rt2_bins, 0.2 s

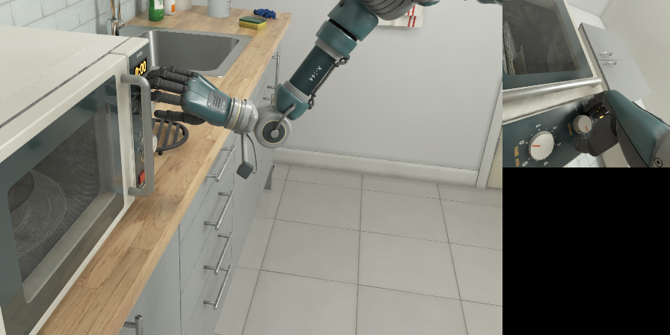R 598 -483 1095, 89 -42 -16, 39 54 75, 53, tips 15 13 124, 21 80 125, 4 81 125, -13 81 121, -27 83 109. Base. Camera 549 519 1488, -12 -88 -46, -99 12 4

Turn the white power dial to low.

0 128 128 128 128 128 128 114 128 128 128 128 128 128 128 128 128 128 128 128 128 128 128 128 128 128
